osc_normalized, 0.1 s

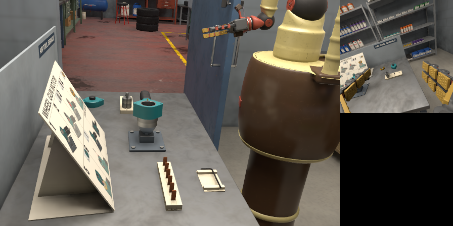R 361 -264 323, 94 25 -23, 19 -95 -26, 132. Base. Camera 364 1201 527, 8 -92 -39, -99 -12 8

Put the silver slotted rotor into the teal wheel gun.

[0.014, 0.006, -0.003, 0.000, 0.000, 0.000, -1.00, 0.000, 0.000, 0.000]
